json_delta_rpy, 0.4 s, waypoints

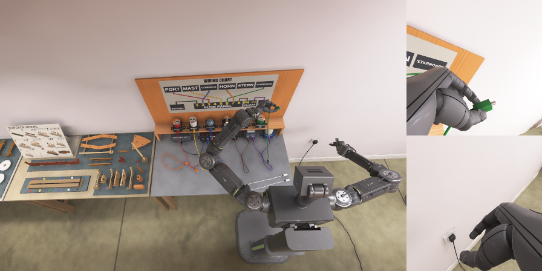R 539 -474 96, 49 32 -81, 37 -92 -14, 12, tips 13 22 105, 13 57 106, 5 36 62, -9 33 56, -18 33 50. L 497 64 621, -12 -95 -29, -99 13 -1, 2, tips 14 -30 104, 14 -51 105, 6 -38 52, -9 -37 47, -18 -35 43. Base. Camera -172 394 1538, 50 5 -87, -2 -100 -6

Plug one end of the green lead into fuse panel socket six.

{"right": {"position": {"x": 0.0, "y": -0.2, "z": 0.1}, "grip": 0.15, "thumb": {"thumb_x": 0.2, "thumb_y": 0.0, "thumb_z": 0.0}, "index": {"index_x": -0.1, "index_y": -0.3, "index_z": 0.0}, "middle": {"middle_x": -0.1, "middle_y": 0.1, "middle_z": -0.3}, "ring": {"ring_x": -0.1, "ring_y": 0.0, "ring_z": 0.0}, "little": {"little_x": 0.3, "little_y": -0.1, "little_z": -0.1}}, "left": {"position": {"x": 4.2, "y": 8.2, "z": 123.9}, "rotation": {"roll": -5.4, "pitch": 0.9, "yaw": 5.5}, "grip": 0.00, "thumb": {"thumb_x": 3.0, "thumb_y": -21.1, "thumb_z": -9.1}, "index": {"index_x": 3.0, "index_y": 20.0, "index_z": -9.0}, "ring": {"ring_x": -0.1, "ring_y": -0.1, "ring_z": -0.3}, "little": {"little_x": 0.4, "little_y": -0.2, "little_z": 0.8}}}
